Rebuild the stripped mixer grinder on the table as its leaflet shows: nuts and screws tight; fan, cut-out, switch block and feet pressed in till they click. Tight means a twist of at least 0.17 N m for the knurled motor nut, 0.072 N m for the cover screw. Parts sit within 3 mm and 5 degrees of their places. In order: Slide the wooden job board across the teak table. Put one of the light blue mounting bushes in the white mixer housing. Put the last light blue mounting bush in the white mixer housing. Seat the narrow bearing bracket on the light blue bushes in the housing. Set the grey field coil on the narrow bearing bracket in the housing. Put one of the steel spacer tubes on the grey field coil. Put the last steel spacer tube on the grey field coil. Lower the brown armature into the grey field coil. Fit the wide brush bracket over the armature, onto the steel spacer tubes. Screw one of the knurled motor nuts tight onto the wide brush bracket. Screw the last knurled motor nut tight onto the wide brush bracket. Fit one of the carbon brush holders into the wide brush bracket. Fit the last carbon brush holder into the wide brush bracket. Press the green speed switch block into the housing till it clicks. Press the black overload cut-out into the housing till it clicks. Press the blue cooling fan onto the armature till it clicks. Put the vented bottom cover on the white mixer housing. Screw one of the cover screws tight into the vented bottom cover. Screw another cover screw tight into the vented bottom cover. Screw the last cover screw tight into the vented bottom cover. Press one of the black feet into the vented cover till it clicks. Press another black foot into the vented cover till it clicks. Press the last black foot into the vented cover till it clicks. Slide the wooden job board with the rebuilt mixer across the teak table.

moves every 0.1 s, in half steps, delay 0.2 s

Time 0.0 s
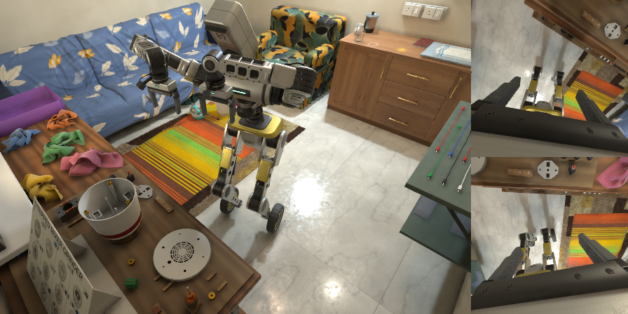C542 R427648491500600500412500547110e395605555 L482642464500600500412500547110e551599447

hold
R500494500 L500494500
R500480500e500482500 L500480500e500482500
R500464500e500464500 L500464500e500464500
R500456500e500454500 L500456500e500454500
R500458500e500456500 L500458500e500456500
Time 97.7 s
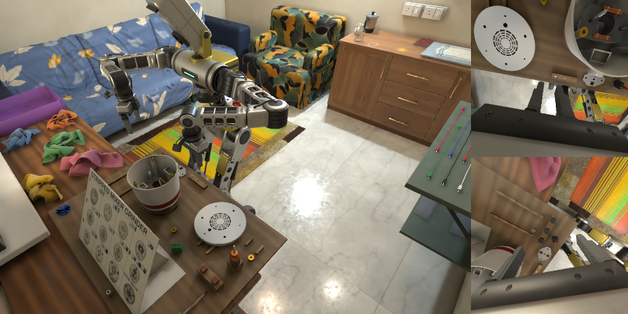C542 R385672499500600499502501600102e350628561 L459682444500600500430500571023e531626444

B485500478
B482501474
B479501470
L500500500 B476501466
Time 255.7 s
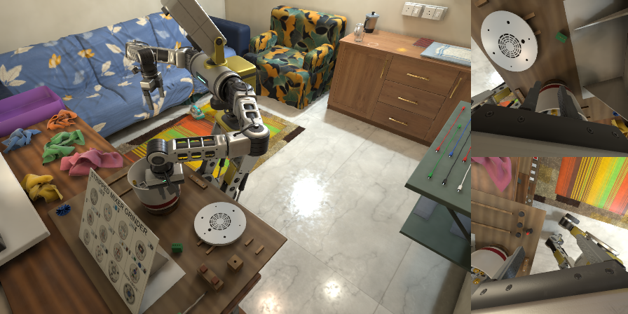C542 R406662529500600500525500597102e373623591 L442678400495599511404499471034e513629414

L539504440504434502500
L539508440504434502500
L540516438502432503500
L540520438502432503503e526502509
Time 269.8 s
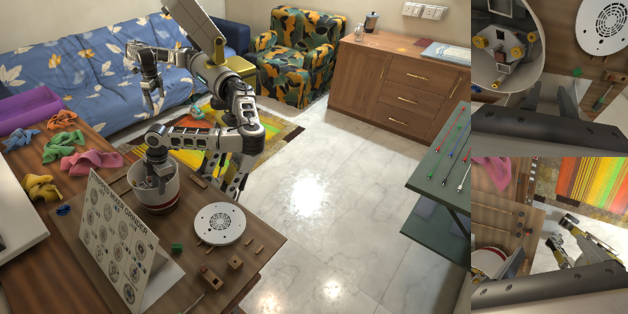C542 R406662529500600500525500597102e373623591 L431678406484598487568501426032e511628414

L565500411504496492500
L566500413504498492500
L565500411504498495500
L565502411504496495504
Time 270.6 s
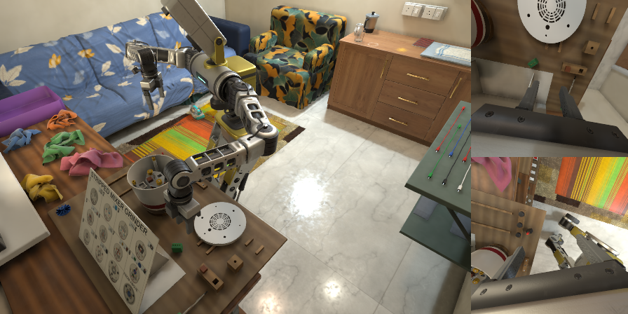C542 R406662529500600500525500597102e373623591 L459679368494600495571501429040e519630415

L522596468502498496500
L508604487501498497500
L502594499
L500576500499500498500
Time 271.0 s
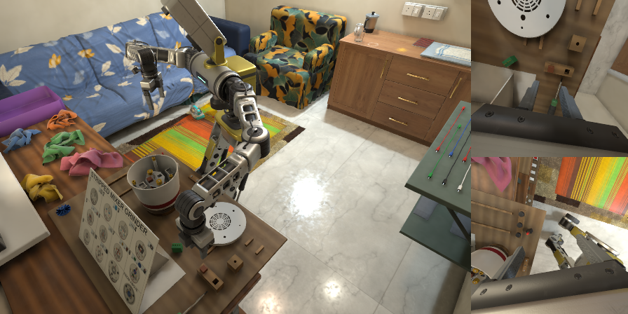C542 R406662529500600500525500597102e373623591 L468693356497600499572501430040e513633414

L498554501
L498538501500500500500
L500520500
hold
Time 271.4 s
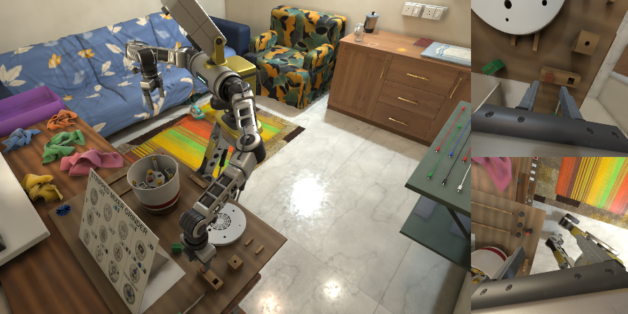C542 R406662529500600500525500597102e373623591 L468710356499600499572500431040e510638414

hold
hold
L501512502502500499500
L501526504503500498500
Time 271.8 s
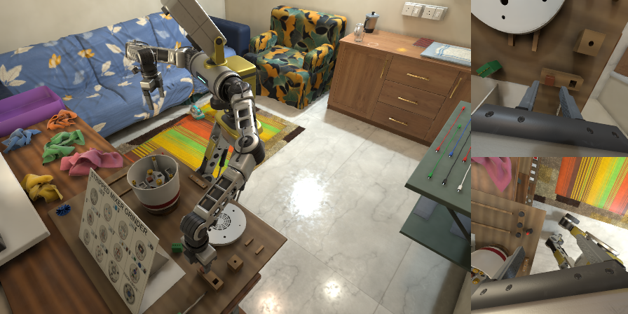C542 R406662529500600500525500597102e373623591 L468713356499600499572500431040e509639414

L501532504
L501528502
L500522500
L500514500
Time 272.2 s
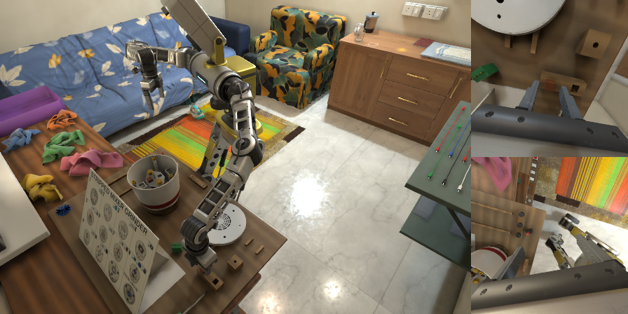C542 R406662529500600500525500597102e373623591 L468718356500600500572500431040e507641414

hold
L500502500
hold
hold
L500500500499500498460
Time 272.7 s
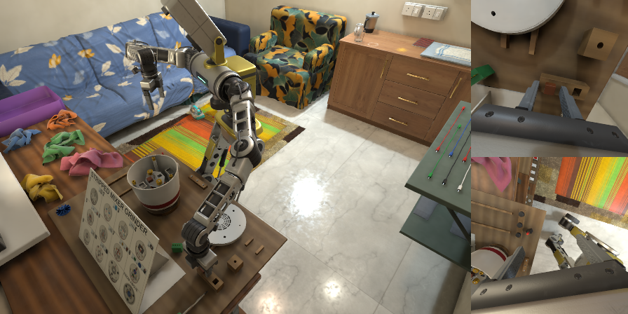C542 R406662529500600500525500597102e373623591 L468721357500600500572500431040e506643414

hold
L502500499
hold
hold
hold
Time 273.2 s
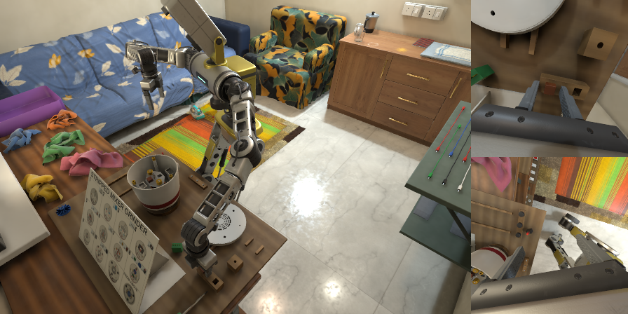C542 R406662529500600500525500597102e373623591 L468721356500600500572499431040e506643414

hold
hold
L500468500
L500438500
L500426500
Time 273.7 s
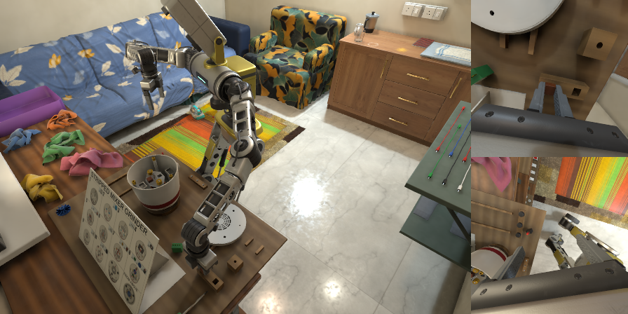C542 R406662529500600500525500597102e373623591 L468720356501600500572499431019e507642414

L500428500
L500416500
L500400500
L498394501
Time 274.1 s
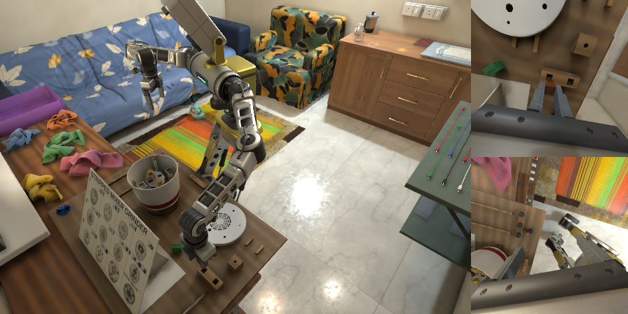C542 R406662529500600500525500597102e373623591 L468707356500600499572499431019e510637414

L498394504e500462500
L491398516502502499500
L481404532
L470424552
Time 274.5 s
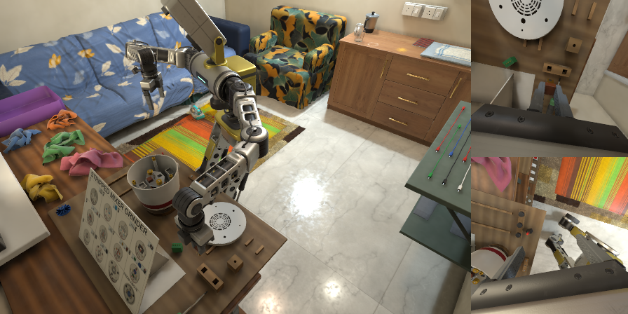C542 R406662529500600500525500597102e373623591 L468685357500600499572500431019e513630414

L459446572500502500500
L451470584
L449488591503504501500
L447498592
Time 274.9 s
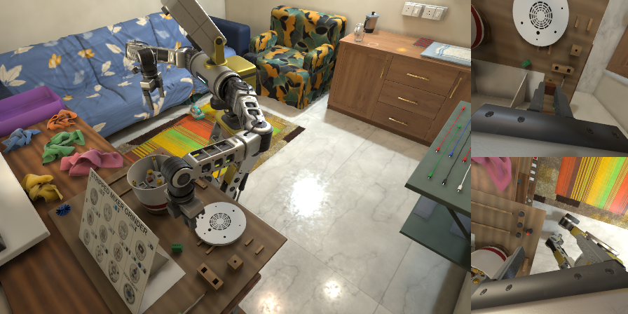C542 R406662529500600500525500597102e373623591 L462668367500600499571499430018e515626414

L445502593
L445502593500502500500
L445502593500504500500e476490497
L446502595e472488498
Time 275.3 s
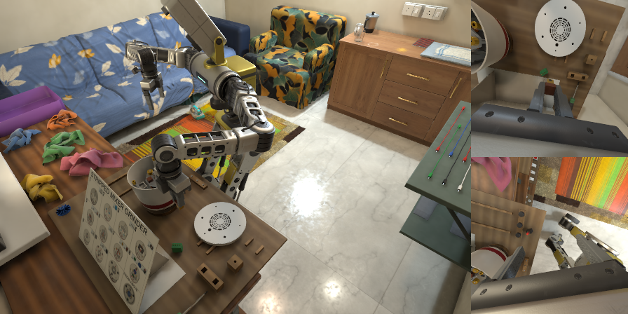C542 R406662529500600500525500597102e373623591 L451666387500600500570500429018e516626414

L445504593503502501500e464488498
L447506592503502501500
L447508592
L447514592500504500500
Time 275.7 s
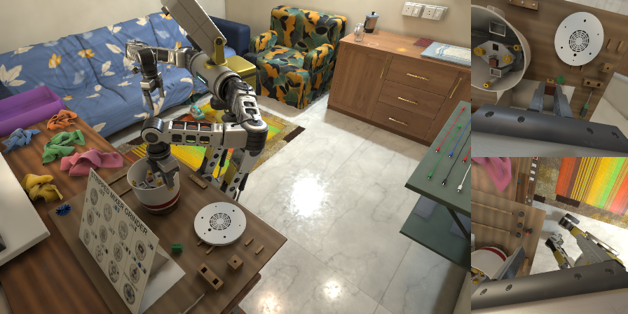C542 R406662529500600500525500597102e373623591 L438667409501600500568499427018e508623414

L447518592
L449522591
L451526584501502502500
L468538559
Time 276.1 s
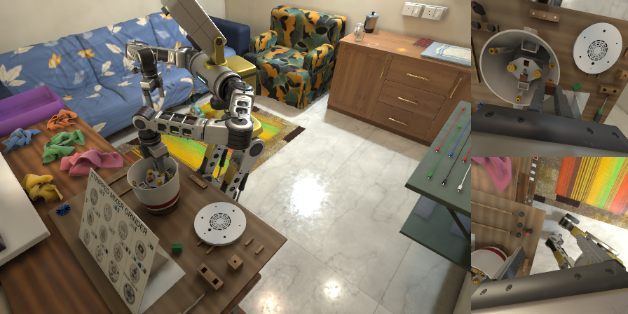C542 R406662529500600500525500597102e373623591 L428669426501600499567499426018e498623414

L484552530
L494550509
L498536501
L500518500e500500500
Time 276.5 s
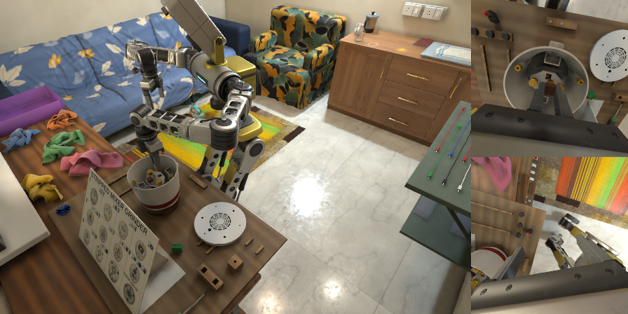C542 R406662529500600500525500597102e373623591 L421677439500600500566499425018e489625415

hold
hold
hold
hold
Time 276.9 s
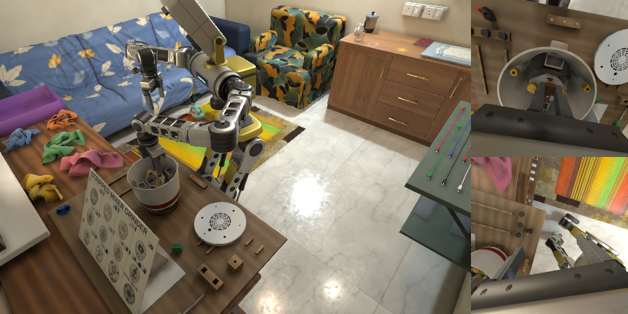C542 R406661529500600500525500597102e373623591 L421682440500600500566500425018e488626415

L499502498500502500500
L498506497500504500500
L499508496
L499508496
L499508498
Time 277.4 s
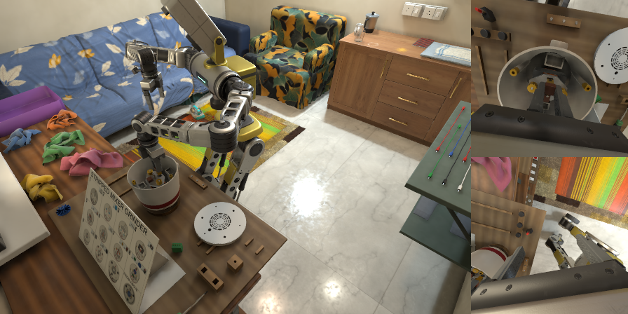C542 R406662529500600500525500597102e373623591 L421683439500600500565500424018e488626415

L500510500
L500510500
L500508500
hold
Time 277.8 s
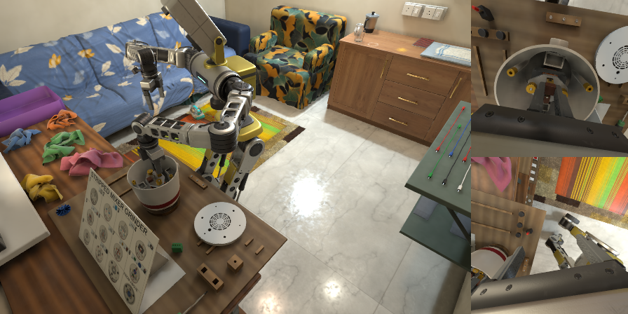C542 R406662529500600500525500597102e373623591 L420685439500600500565500424018e488627415

hold
hold
L500510500
L500518500
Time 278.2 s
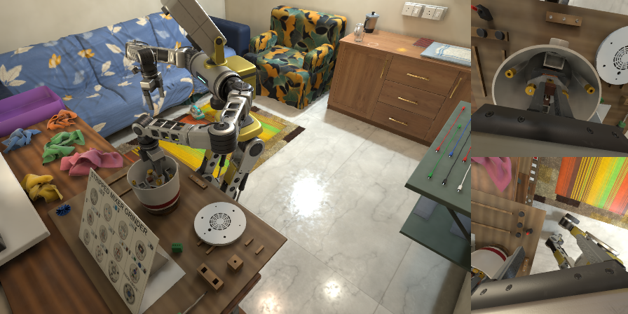C542 R406662529500600500525500597102e373623591 L420686439500600500565500424018e488627415

L500520500499502498500
L500516500
L500512500
L499508498
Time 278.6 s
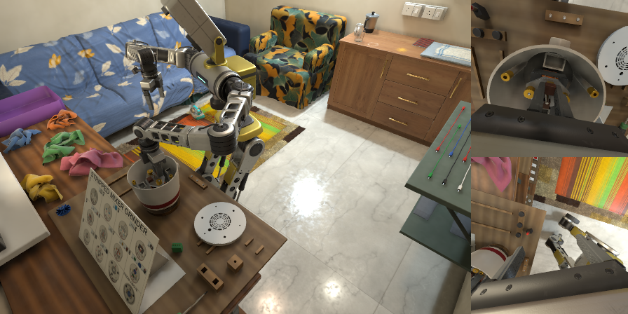C542 R406662529500600500525500597102e373623591 L420689439501600500564499423018e488628415

hold
L500502500500500500510
L500500500500500500508
hold
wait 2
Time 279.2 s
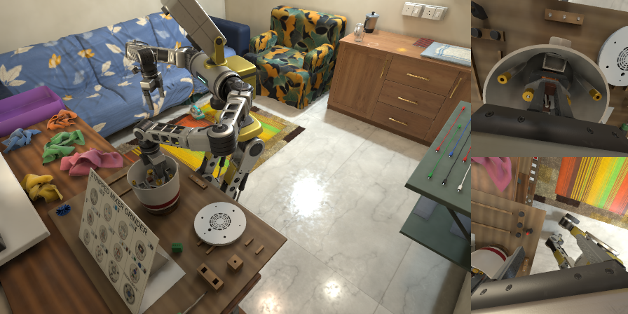C542 R406662529500600500525500597102e373623591 L420690439501600500564499423018e488629415

hold
hold
hold
L500476500
L502452499500498500500
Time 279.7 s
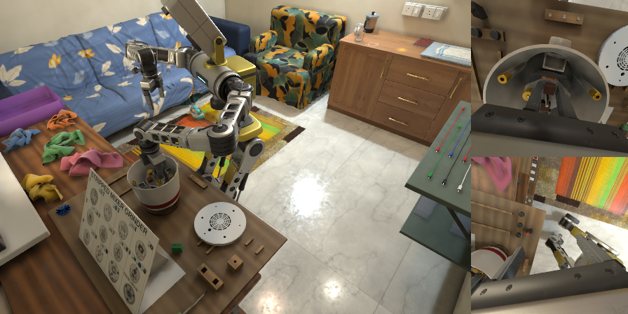C542 R406662529500600500525500597102e373623591 L420690439501600500564499423026e488629415

L505438494498494501500
L517436486500488500506
L539442466500480500500
L564454444500472500505
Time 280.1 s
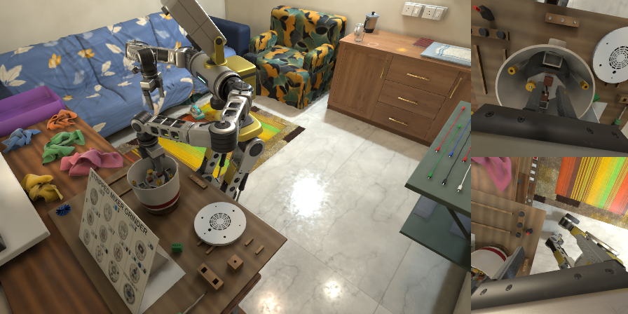C542 R406662529500600500525500597102e373623591 L421680438500600499567499425026e489626415

L579472431500468500500
L584488428500468500505
L584500425500470500500
L580506423500468500505
